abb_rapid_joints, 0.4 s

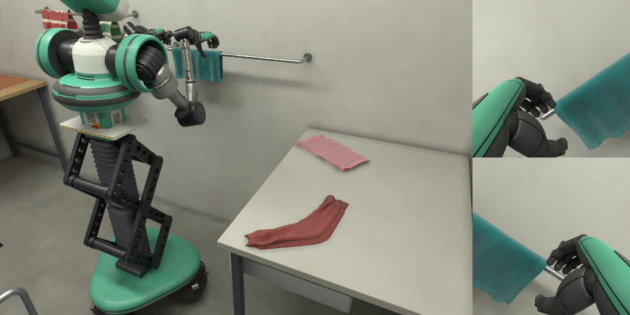R joints 31 9 -15 131 -3 -90 18, 519 -153 582, 52 -1 -85, 85 -2 52, 48, tips 15 16 125, 21 78 125, 4 78 125, -12 79 122, -28 81 109. L joints 40 18 -30 128 -2 -92 34, 517 92 581, 53 0 -85, -85 1 -53, 48, tips 15 -15 124, 21 -78 125, 4 -78 125, -13 -78 122, -27 -81 109. Torso joints 336. Base. Camera -910 -1054 976, 76 41 -50, 46 -89 -4
T_ROB_R: MoveAbsJ [30.7,9.4,-14.5,130.9,-3.3,-90.0,17.5], vmax, fine, tool0;
T_ROB_R: g_MoveTo 47.6;
T_ROB_R: Set_thumb [15.0,15.5,124.6];
T_ROB_R: Set_index [21.1,78.4,125.2];
T_ROB_R: Set_middle [3.7,77.9,125.4];
T_ROB_R: Set_ring [-12.2,78.7,121.9];
T_ROB_R: Set_little [-27.7,80.6,109.3];
T_ROB_L: MoveAbsJ [39.7,17.6,-30.3,128.1,-2.2,-92.3,34.0], vmax, fine, tool0;
T_ROB_L: g_MoveTo 48.3;
T_ROB_L: Set_thumb [14.9,-14.9,124.4];
T_ROB_L: Set_index [21.3,-78.0,125.4];
T_ROB_L: Set_middle [4.0,-78.3,125.4];
T_ROB_L: Set_ring [-12.7,-78.4,121.8];
T_ROB_L: Set_little [-27.3,-80.9,109.4];
Set_torso [336.2];
Set_base [0.0,0.0,0.0];

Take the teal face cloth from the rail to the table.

T_ROB_R: MoveAbsJ [36.5,12.7,-17.6,124.9,-0.8,-88.6,22.1], vmax, fine, tool0;
T_ROB_R: g_MoveTo 48.1;
T_ROB_R: Set_thumb [15.1,14.8,124.7];
T_ROB_R: Set_index [21.3,78.8,125.4];
T_ROB_R: Set_middle [3.7,78.1,125.4];
T_ROB_R: Set_ring [-12.2,78.1,121.9];
T_ROB_R: Set_little [-27.7,80.7,109.3];
T_ROB_L: MoveAbsJ [43.5,15.9,-29.8,122.1,-0.9,-90.2,32.9], vmax, fine, tool0;
T_ROB_L: Set_thumb [14.9,-14.7,124.6];
T_ROB_L: Set_index [21.2,-77.3,125.4];
T_ROB_L: Set_middle [4.0,-78.3,125.3];
T_ROB_L: Set_ring [-12.7,-78.5,121.9];
T_ROB_L: Set_little [-27.4,-80.6,109.3];
